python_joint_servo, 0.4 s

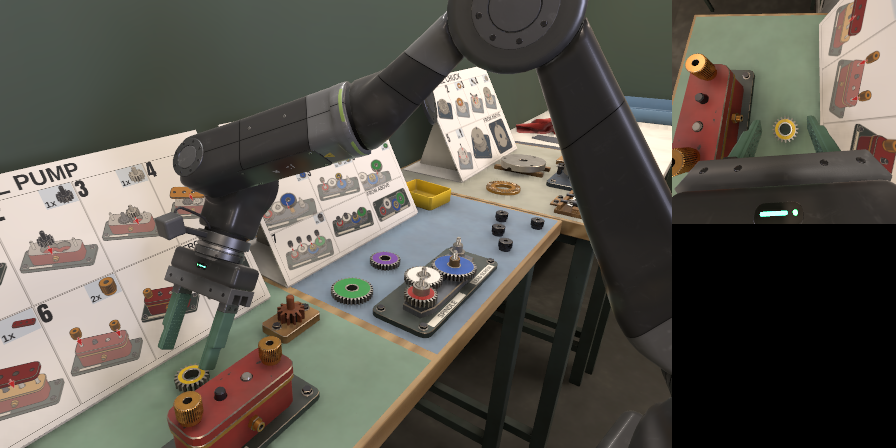R joints -30 43 67 37 67 88, 538 363 52, -17 54 -82, 95 30 0, 64. Torso joints 377. Camera 57 524 442, 69 -59 -42, -65 -76 -1
arm.servo_j([-0.527, 0.758, 1.162, 0.652, 1.163, 1.544])
arm.gripper.move(0.064)
torso.move(0.377)

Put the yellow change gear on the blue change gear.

arm.servo_j([-0.521, 0.822, 1.136, 0.661, 1.193, 1.417])
